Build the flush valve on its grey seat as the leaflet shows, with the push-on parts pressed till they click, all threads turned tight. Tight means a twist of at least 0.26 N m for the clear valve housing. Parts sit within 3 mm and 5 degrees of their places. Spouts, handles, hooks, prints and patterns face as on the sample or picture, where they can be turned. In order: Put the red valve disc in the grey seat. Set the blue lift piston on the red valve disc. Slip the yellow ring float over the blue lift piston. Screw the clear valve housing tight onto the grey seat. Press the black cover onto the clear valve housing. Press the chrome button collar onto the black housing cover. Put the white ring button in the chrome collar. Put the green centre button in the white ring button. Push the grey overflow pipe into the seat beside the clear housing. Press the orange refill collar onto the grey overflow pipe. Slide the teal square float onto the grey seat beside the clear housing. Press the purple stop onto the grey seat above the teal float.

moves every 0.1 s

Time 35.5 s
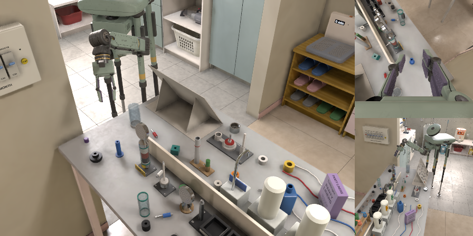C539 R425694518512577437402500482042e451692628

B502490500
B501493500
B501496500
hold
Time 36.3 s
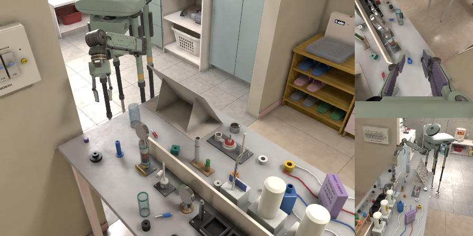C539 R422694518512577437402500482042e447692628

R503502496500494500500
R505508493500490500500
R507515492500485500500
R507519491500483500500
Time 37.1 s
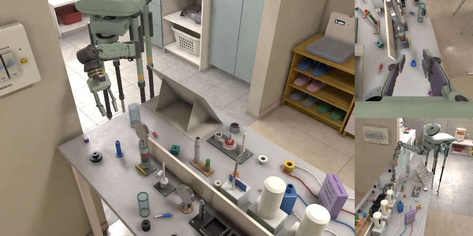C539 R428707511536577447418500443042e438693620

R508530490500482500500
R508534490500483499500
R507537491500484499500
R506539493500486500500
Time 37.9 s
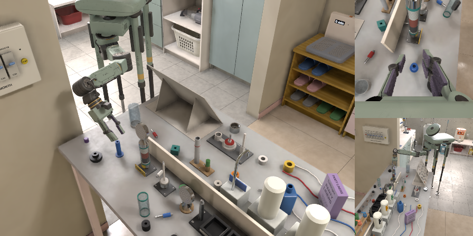C539 R432734505553577464444500417042e428705611

hold
hold
hold
R499506500
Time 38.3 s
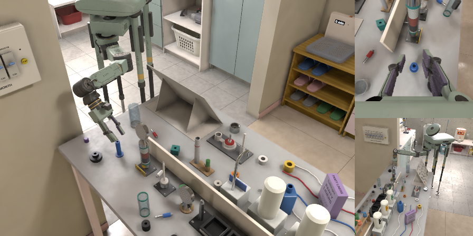C539 R432735505553577464443500418042e429705611

R498514500
R498524500
R500529500
R500530500499500500500
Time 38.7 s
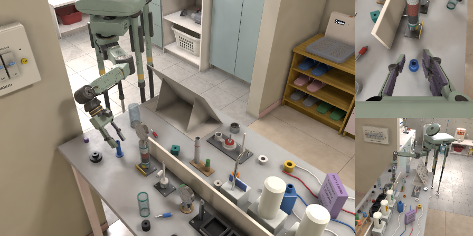C539 R432746505553577464444500417042e431710611

R500526500
R500519500
R500512500
hold
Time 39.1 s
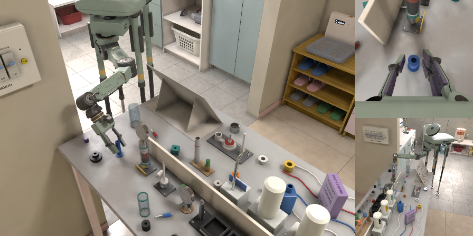C539 R432753505553576463444500417042e433714611

hold
R500500500500500500472
hold
hold
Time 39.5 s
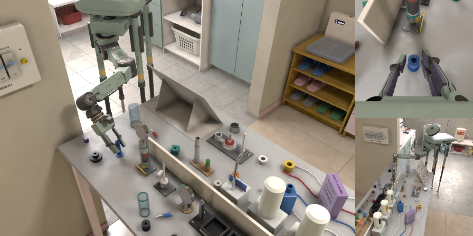C539 R432753505553576463444500417037e433714611

hold
hold
hold
hold
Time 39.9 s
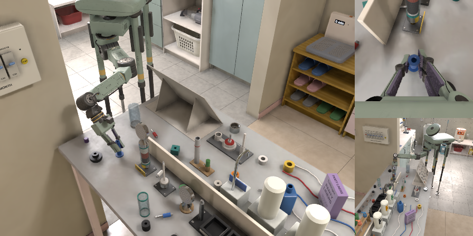C539 R432753505553576463444500417019e433714611

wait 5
R500501500
hold
hold
R500493500
R501482500
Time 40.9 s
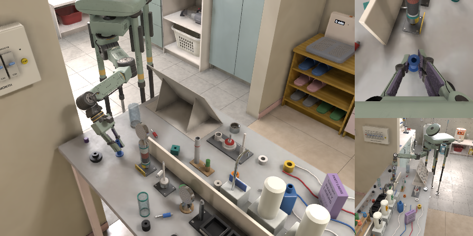C539 R432751505553576463444500417019e433713611

R503467502
R505457504500501500500
R510452507500502500500
R513452509500502500500
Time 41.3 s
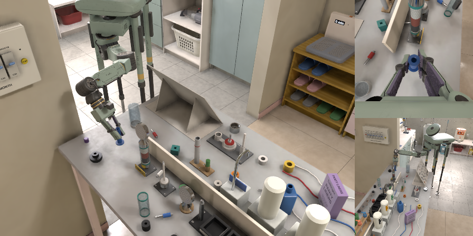C539 R435733507552576462442500419019e433705613

R515452512500503500500
R516452514500503500500
R516453515500504500500
R515454517500504500500
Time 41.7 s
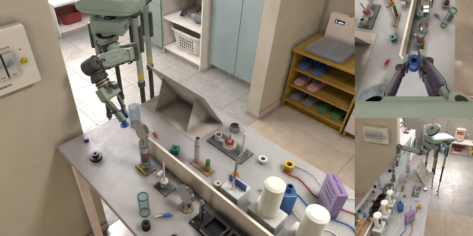C539 R442712513550577459437499422019e437695619

R513455518500504500500
R510454519500504500500
R506455521501505500500e504482514
R502454522501506499500
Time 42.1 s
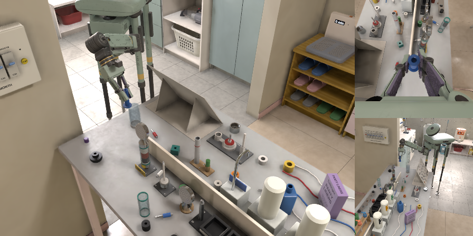C539 R446692522547577456432500427019e440686626

R496456522500506499500
R490457522500505500500e498484510
R483458522500506500500e495488506
R478463521500506500500e493487506
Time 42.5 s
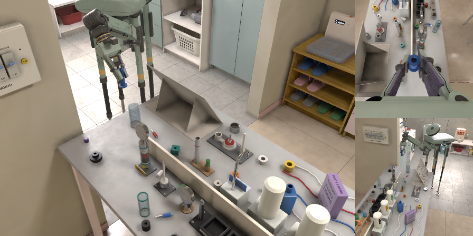C539 R440673532543576452425500434019e440679631

R475468519500505500500e491486506
R475475517501504500500e491490502
R481487511501503500500e495497499
R487495506500502500500
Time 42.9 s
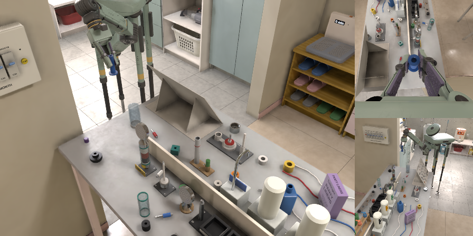C539 R431664538540577449421500438019e437675632

R494499503
hold
hold
hold
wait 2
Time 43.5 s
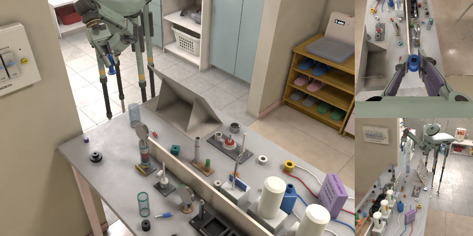C539 R430664539540577449421500438019e437675632

B500502500
B500504501
B500507502
B499510502
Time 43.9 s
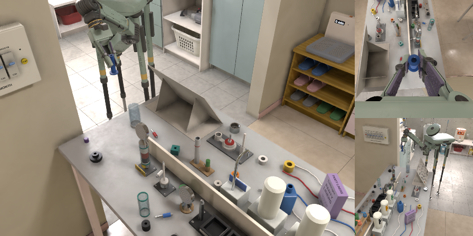C539 R433664539540577449421500438019e439675632

B499514502
B499516503
B499518504
B499522504
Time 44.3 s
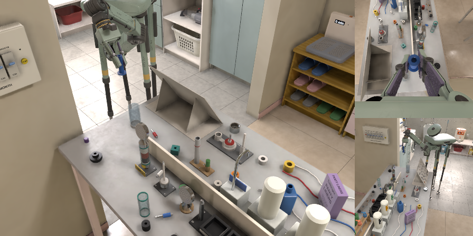C539 R441664538540577450422500437019e447675631

B499525504
B499527505
B498528505
B498531506
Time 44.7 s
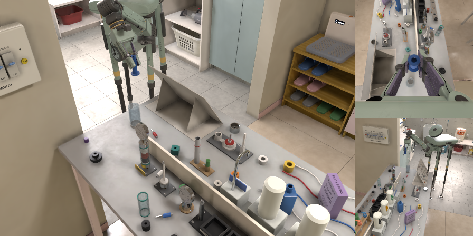C539 R455664537541577450423500436019e460675630

B498533506
B498535507
B498536507
B498539507
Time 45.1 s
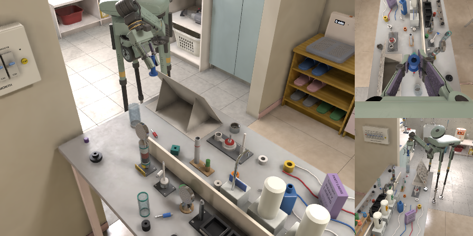C539 R474664535542577451424500435019e477675629

B498541507
B498541508
B498542508
B497542508
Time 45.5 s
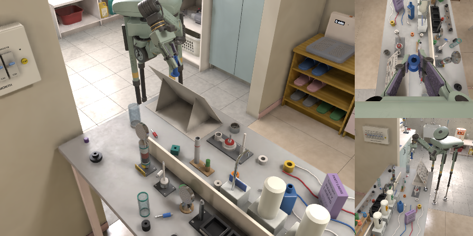C539 R497664534543577452426500433019e498675628

B497545508
B497544508
B498545508
B498544509
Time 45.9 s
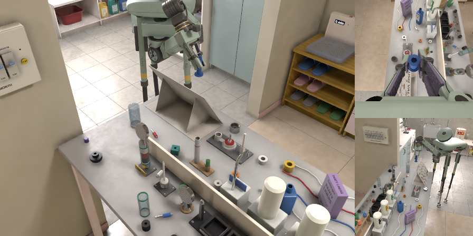C539 R525664534544577453428500431019e520675627

B497545509
B497544508
B498545508
B498543508
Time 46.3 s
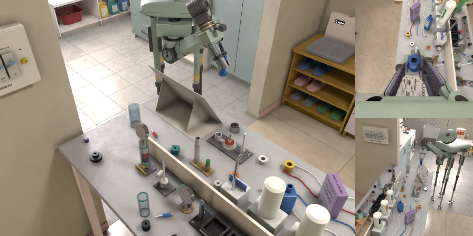C539 R547664534545577454429500429019e543675627

B497543508
B497542508
B498540508
B498539507
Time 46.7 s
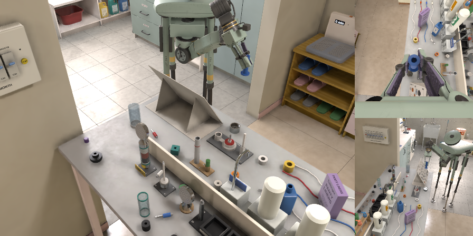C539 R573664535547577456431500427019e564675628

B498538507
B498536507
B498533506
B498531505
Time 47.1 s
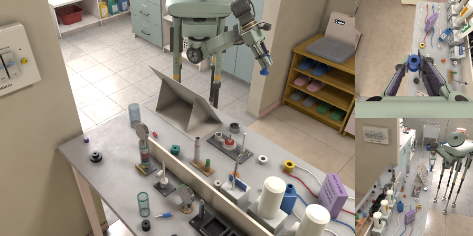C539 R593664536547577457433500426019e582675629

B499529505
B499528506
B499525505
B498523504
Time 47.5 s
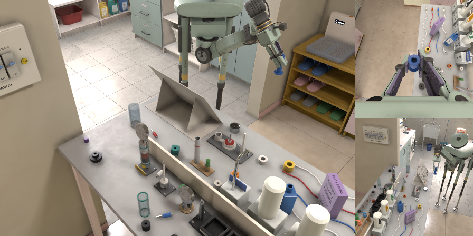C539 R608664537548577457434500425019e596675630

B499520504
B499517503
B499514503
B499511502
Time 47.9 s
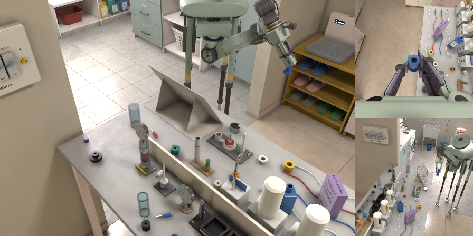C539 R617664538548577458434500424019e605675630

B500508501
B500505501
hold
hold
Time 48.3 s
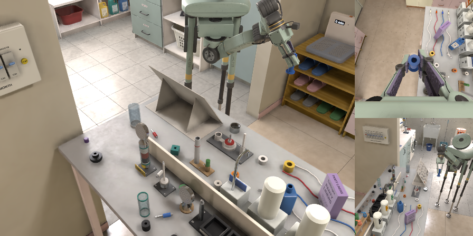C539 R619664538549577458435500424019e608675631

hold
hold
hold
hold
hold
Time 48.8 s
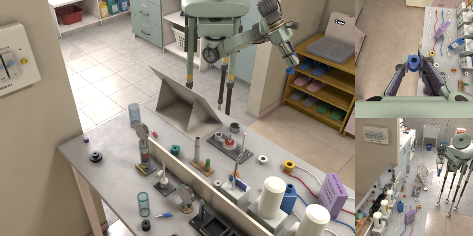C539 R619664538549577458435500424019e607675631

R493502497500503500500
R484506494500506500500
R473514489500511500500
R464522486500515500500
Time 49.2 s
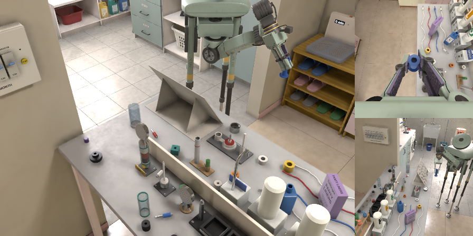C539 R610668534543576452426500433019e609677630

R460528484500516500500
R460530484500516501500
R459532483500517501500
R459533484500517500500
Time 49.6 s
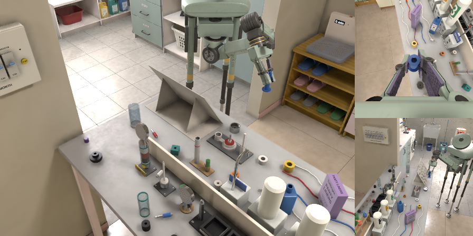C539 R592682527530576443412500453019e612685627

R462533485500516500500
R463534486500516501500e504525487
R463537486500515501500
R465538486500514500500
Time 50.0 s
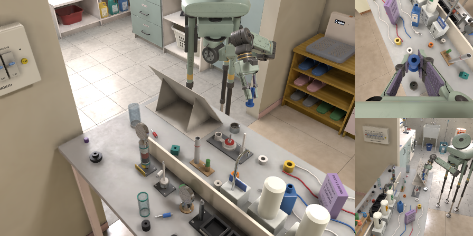C539 R576697521517576438403500474019e614695621

R467539487500514500500
R469541488500513500500
R473545489500511501500
R477546491500510501500
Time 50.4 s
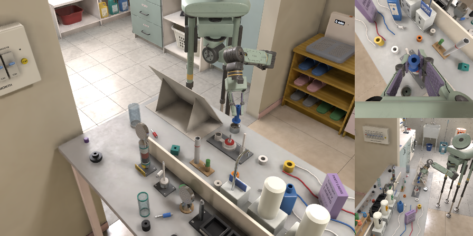C539 R564714517506576436400500491019e615706617

R484541494500507500500
R491536497500504500500
R497526499
R500516500
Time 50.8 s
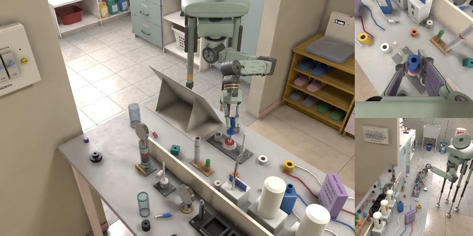C539 R559730515501576435400500498019e616715616

R500508501
hold
hold
R501504500
R501508500500500501500
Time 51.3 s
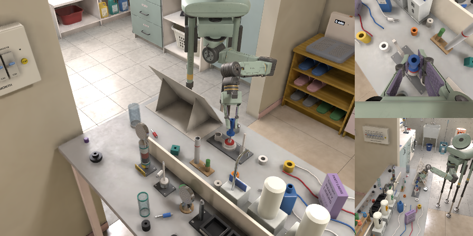C539 R559732515501576435400500498019e617716617

R500512500
R500514500e501512499
R500516500
R500515500
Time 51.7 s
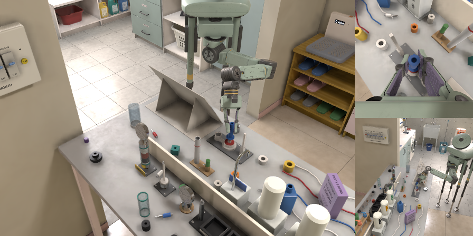C539 R559738515501576435400499498019e618721617

R500512500
R500508500
R500504500
hold
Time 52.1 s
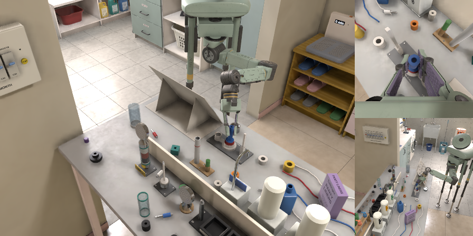C539 R559741515501576435400499498019e618723617

hold
R500500500501500500512
R500499500
hold
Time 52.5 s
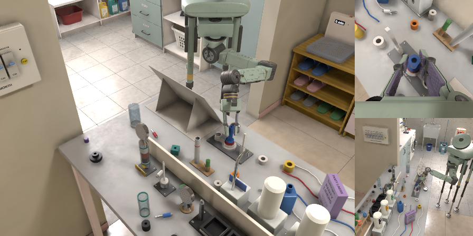C539 R559741515501577436400499498029e618722617

hold
hold
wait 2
R500491503
R500482507
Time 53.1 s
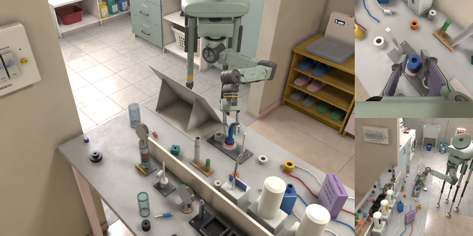C539 R559740516501577436400499498031e618722617

R500475510
R500470510
R502470507
R507473501500500500533
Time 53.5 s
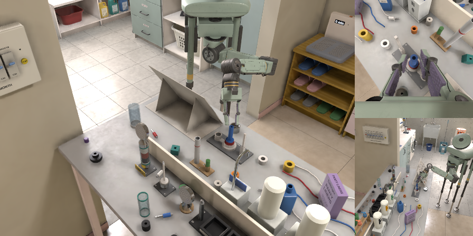C539 R559729519501577436400499498031e618715618

R521478490500499500500
R534483480499498500500
R542489475499497499500
R546494473499497499500
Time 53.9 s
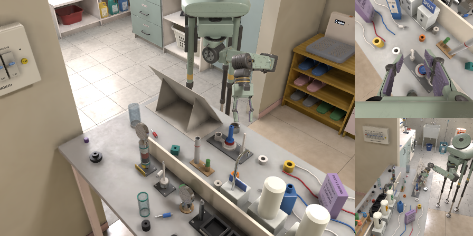C539 R573720512503576436400499495055e618712619

R545499473499497500500
R547504472499497500500
R545508473498498499500
R545512473498497499500
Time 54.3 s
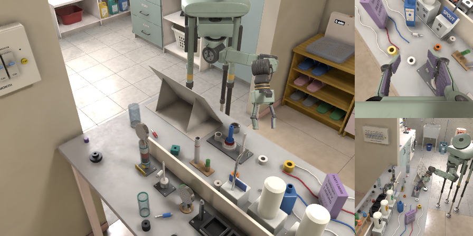C539 R593721500505576435400499492064e617712617

R543516474499497499500
R542521474499497499500
R540529476
R533534480498498499500
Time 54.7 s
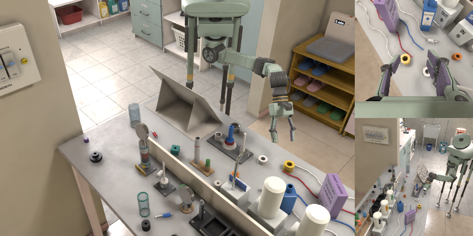C539 R611730489508575435401500488064e613716613

R524537485
R515537489
R508530494
R503519498
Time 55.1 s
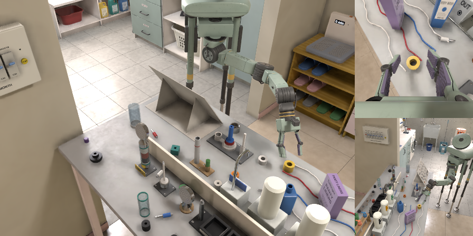C539 R619745484509574434401500487064e613723612

R500509500500499500500
hold
hold
hold
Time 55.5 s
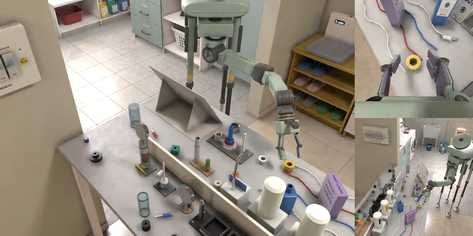C539 R619747484510574434401500486064e613724612

R501506498
R501514496
R500522497
R500525499
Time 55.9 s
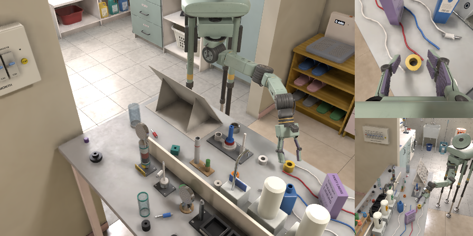C539 R619752483510575434401500486064e613727611

R500520500
R500512500
hold
R500501500
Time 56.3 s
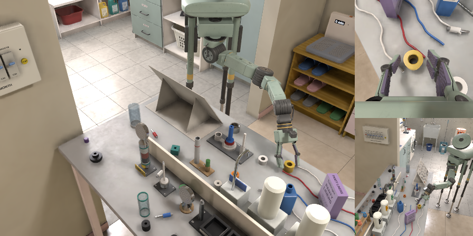C539 R619759483510574434401500486064e613730612

R500500500500500500472
hold
hold
hold
